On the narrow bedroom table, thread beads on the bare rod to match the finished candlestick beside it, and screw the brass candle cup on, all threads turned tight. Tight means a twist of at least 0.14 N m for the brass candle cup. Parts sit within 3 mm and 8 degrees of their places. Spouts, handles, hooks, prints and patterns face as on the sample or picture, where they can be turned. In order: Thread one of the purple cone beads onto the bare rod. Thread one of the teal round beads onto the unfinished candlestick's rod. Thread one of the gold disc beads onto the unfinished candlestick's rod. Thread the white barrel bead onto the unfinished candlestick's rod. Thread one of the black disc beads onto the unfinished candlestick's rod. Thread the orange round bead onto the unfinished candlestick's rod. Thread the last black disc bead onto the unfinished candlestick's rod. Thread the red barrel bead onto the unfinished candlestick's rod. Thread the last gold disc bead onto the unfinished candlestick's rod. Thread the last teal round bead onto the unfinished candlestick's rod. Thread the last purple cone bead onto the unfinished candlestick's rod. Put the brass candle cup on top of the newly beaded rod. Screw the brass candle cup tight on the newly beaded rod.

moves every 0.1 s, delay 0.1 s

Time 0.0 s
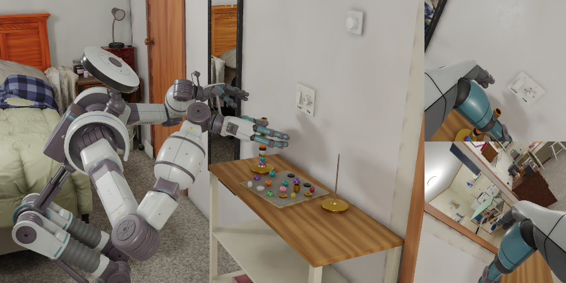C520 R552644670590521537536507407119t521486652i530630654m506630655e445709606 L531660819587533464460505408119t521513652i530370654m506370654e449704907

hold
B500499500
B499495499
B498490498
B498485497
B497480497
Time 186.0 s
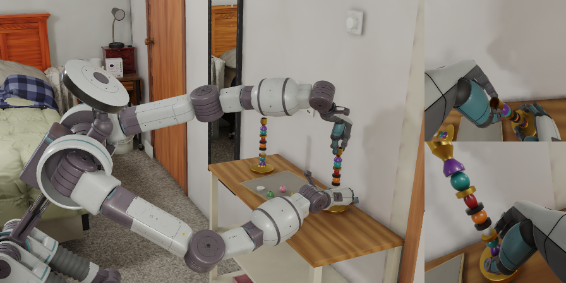C520 R623732725510556582599488496059t522519653i530598655m506598654e497729619 L621680724500600500434500425011t520464653i524420655m509445587e498644747

Lt498486497i504515496
Lt497485497i505516496
Rm499499501 Lt496484497i506516495
Lt496483497i505517495
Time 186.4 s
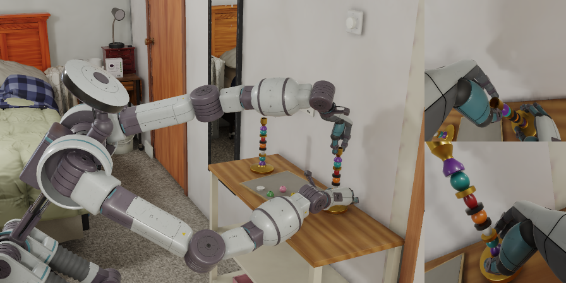C520 R623732725510556582599488496059t522518653i530598655m506598654e497729619 L621679724500600500434500425010t517463653i528421655m509445587e497644747

Lt497482497i503517495
Lt499482498i501518496
Lt501482498i500517496
Lt495496500i504505500
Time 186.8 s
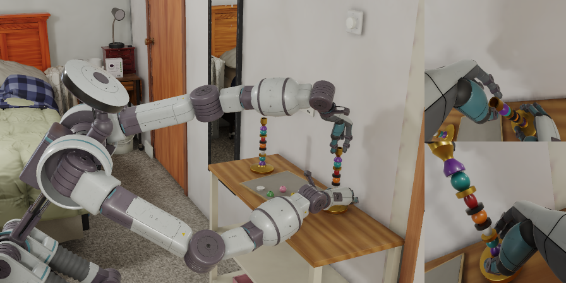C520 R623732725511556582599487496059t522518653i530598655m506598654e497729619 L621679723500600500434500425002t507458654i537426656m509445587e497644747

Lt494499499i504501499
Lt494501499i504499499
Rm500499500 Lt499504499i501496499
Lt506508500i494492500
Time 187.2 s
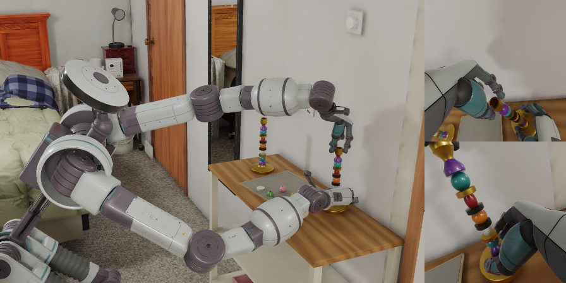C520 R623732725511556582599487496059t522518653i530598655m506598654e497729619 L621680724500600500434500425001t501457653i542427655m509445587e498644747

Rt495502500 Lt514510500i487491500
Lt516509500i484493500
Lt512503500i488498500
Lt507494499i495506499
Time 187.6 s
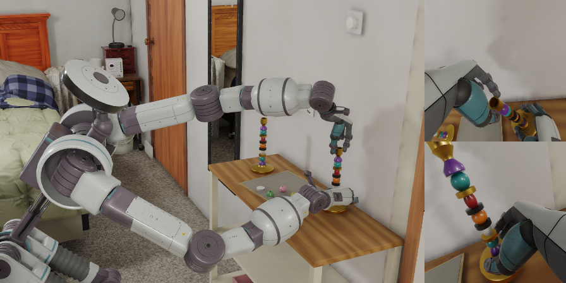C520 R623732725511556582599487496059t522518653i530598655m506598654e497729619 L621680723500600500434500425016t517468653i527417655m509445587e498644747

Lt504486498i500514498
Lt502485497i501516497
Lt498487497i502515496
Lt497486497i503515496
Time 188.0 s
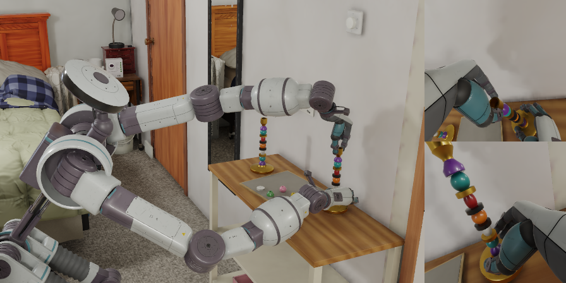C520 R623732725510556582599487496059t522518653i530598655m506598654e497729619 L621680724500600500434500425011t521464653i523420655m509445587e498644747

Lt497486497i505515496
Lt496484497i505516496
Lt495483497i505517496
Lt496482497i505518495
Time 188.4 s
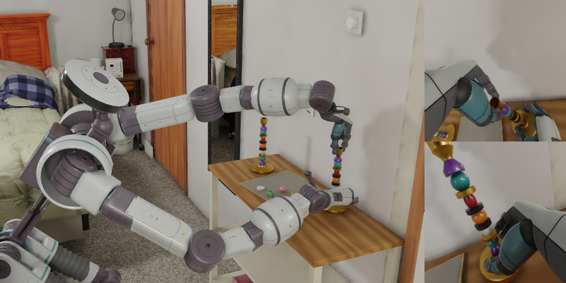C520 R623732725510556582599487496059t522518653i530598655m506598654e497729619 L621679724500600500434500425010t517463654i528421655m509445587e497644747

Lt497481497i504518495
Lt498481497i501518495
Li498517495
Lt500490498i499510497
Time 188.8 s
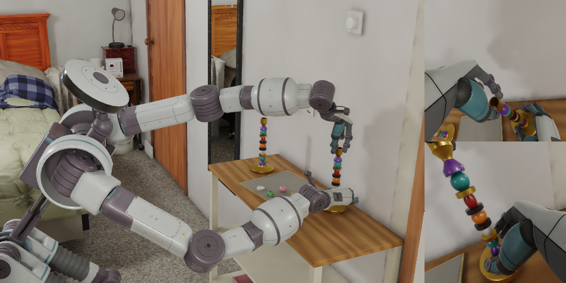C520 R623732725511556582599487496059t522519653i530598655m506598654e497729619 L621679723500600500434500425003t510459654i537426655m509445587e497644746

Lt495496499i502504499
Lt491500499i505499500
Rt495501500 Lt493502499i502497500
Lt503507499i496492500
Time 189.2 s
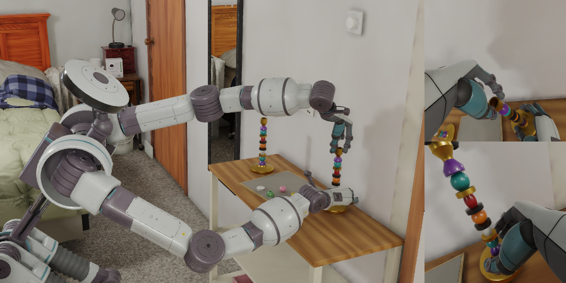C520 R623732725510556582599487496059t522518653i530598655m506598654e497729619 L621680724500600500434500425002t502458654i542427655m509445587e498644747

Lt512509500i488490500
Rm499499500 Lt516509500i484492500
Rt495501499 Lt499499500i501501500
Lt502500500i499500500m500501503
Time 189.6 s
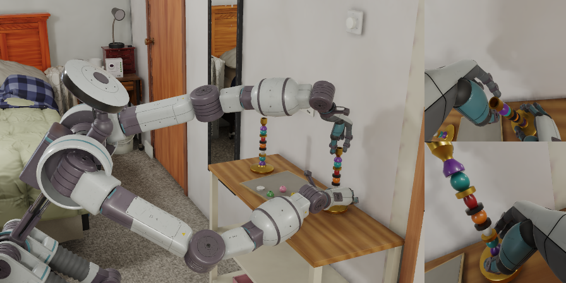C520 R623732725510556582599487496059t522519654i530598655m506598654e497729619 L621680724500600500434500425016t515467654i528417655m509445587e498644747

Lt507502500i493498500m500501506
Li490496500
hold
Lt502501499
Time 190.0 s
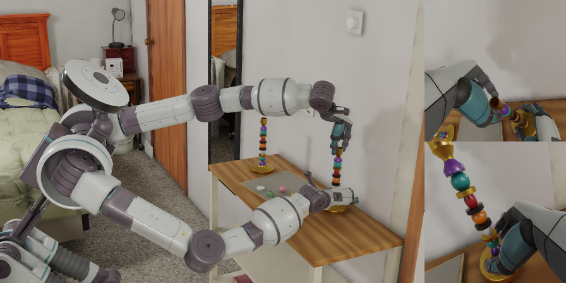C520 R623732725511556582599487496059t522518653i530598655m506598654e497729619 L621680724500600500434500425017t520468654i524416655m509446593e498644747

Lt500501499i499498500
Lt500510501i501490501m499499511
Lt500524503i503478503m498491535
Lt501532501i507465500m497458555
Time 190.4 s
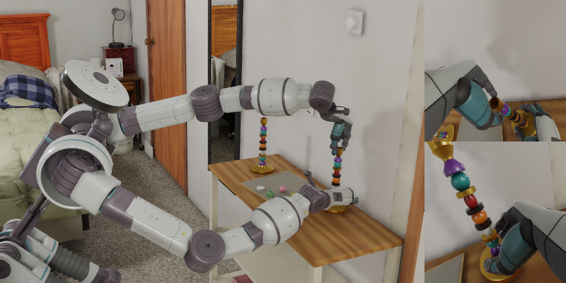C520 R623732725511556582599487496059t522518653i530598655m506598654e497729619 L621680724500600500434500425035t521480655i524403657m508445609e498644747

Lt501531498i508471498m501432546
Li507482497m502444522
Rt495500500m500499500 Lt500513497i504491497m502448511
Rt494496500 Lm502459503
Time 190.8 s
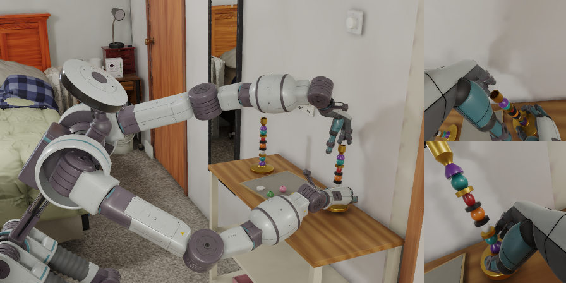C520 R622730724511555583599487496053t526524653i530598655m505597655e497729619 L620674723502600502434503425112t522512653i533374655m508384652e497643746

Rt492494500 Lm502468501
Rt489492500 Lm502479499
Rt486491500 Li502497499m501496501
Rt484490500m500501500 Li502497499m499508502
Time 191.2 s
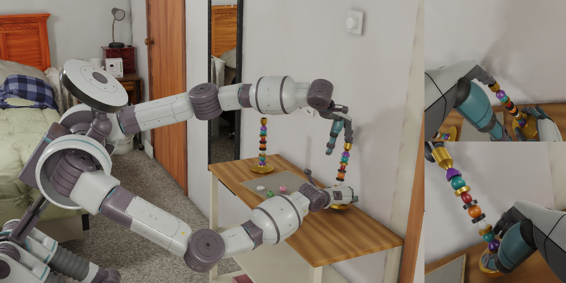C520 R623730724510555583599488496053t530524653i530598655m505597655e497729619 L621676724504600503434504425119t522514652i532371654m510358652e497643748

Rt483489500 Li503497499m499511502
Rt482488500 L505520501496501505500t500497501i502505501m499511501
R502514500t481487500 L508531502496502506500t500493501i502509501m500505500
R502516500t480485499 L510535502496502507500t500490502i501511501
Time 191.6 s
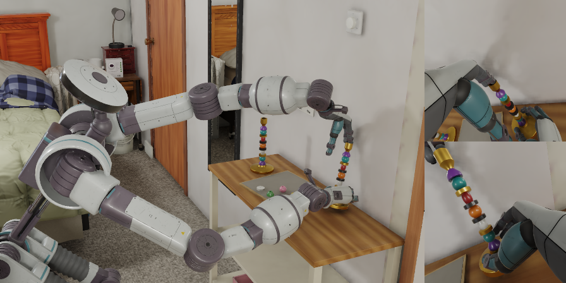C520 R623729724511555583599488495051t529526653i530598655m505598655e497728619 L622678724505600503433505426119t522509653i533362650m508369654e497644748

Rt479483499 L508532501t499490501i501504502
Rt478480499 L505528499t499490500m501501501
Rt476478499 Lt500490499
Rt475476498 Lt500491499
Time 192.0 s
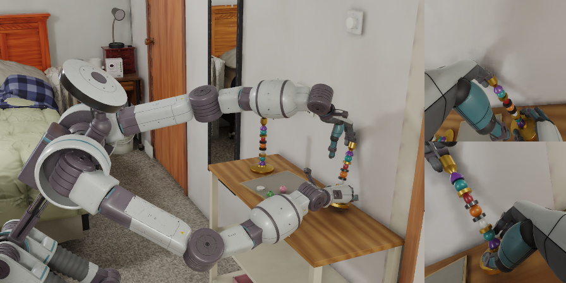C520 R623729724511554583599488495051t530527653i530598655m505598655e497728619 L623680724506600504433507426113t521497654i533359649m508369654e498645748

Rt474475498 Lt500491500i501512505m501501500
R503520500t473473497 Lt500491500
Rt472472497 Lt500490500
Rt471471496 Lt500489500
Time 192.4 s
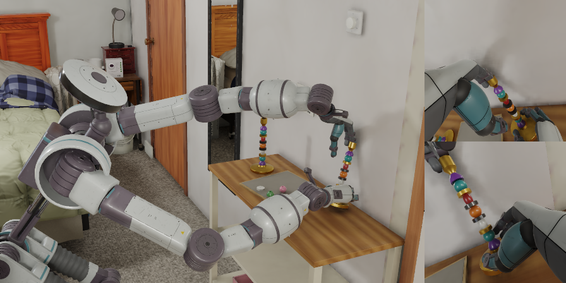C520 R623729725511554583599488495053t529524653i530598655m505598655e497728620 L623680724506600504433507426100t522485653i532359649m508370654e498645748

Rt470471495 Lt500489500
Rt470470495 Lt500489500
Rt470471494 Lt500492500m501501500
Rt469471494 Lt500492499i501513505m501503500
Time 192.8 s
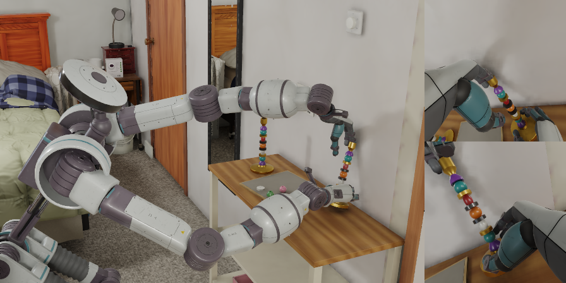C520 R623728725511554583599488494055t527522653i530598655m505598655e497728620 L623680724506600504433507426086t522471653i532360649m508371654e498645748

Rt469471493 Lt500492499m501503501
Rt469472493
Rt469474493 Li502512505
Rt470477493 L504525500493501510500t500499500
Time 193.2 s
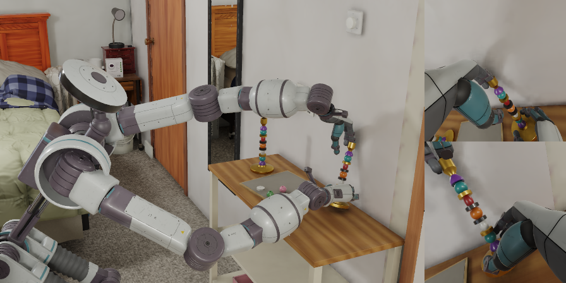C520 R623728725511554584599488494055t525522653i530598655m505598655e497728620 L623679724506600504433507426077t522465652i532362650m508373655e498645748

Rt474478495
Rt472482494
Rt473482495
Rt480481496
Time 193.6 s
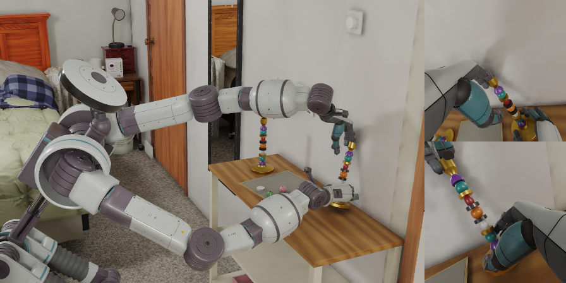C520 R623728725511554583599488495053t525525651i530598655m505598655e497728620 L623680724506600504434506425078t522465652i532360649m508373655e498646747

Rt478482496
Rt478481497
Rt478482498
Rt480482498
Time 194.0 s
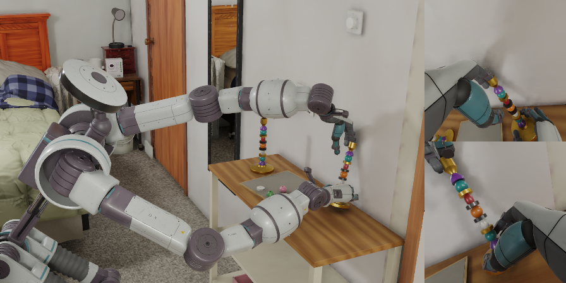C520 R623728725511554583599488495053t528525651i530598655m505598655e497728620 L623680724506600504434506426078t522465652i532359649m508373655e498646747

Rt481482498
Rt483481498
Rt484481499
R502520499t485481499
Rt485482499
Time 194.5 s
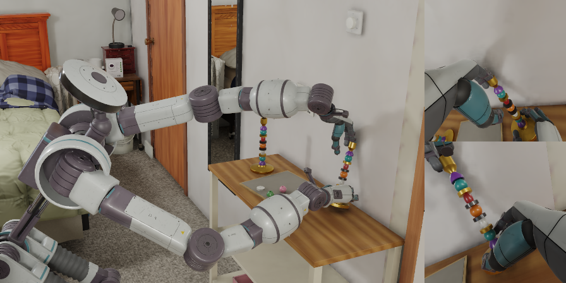C520 R623729725511555583599488495053t531524650i530598655m505598655e497728620 L623680724506600504434506426078t522465652i532359649m508373655e498645747

Rt485481499
Rt484481499
hold
Rt484482500
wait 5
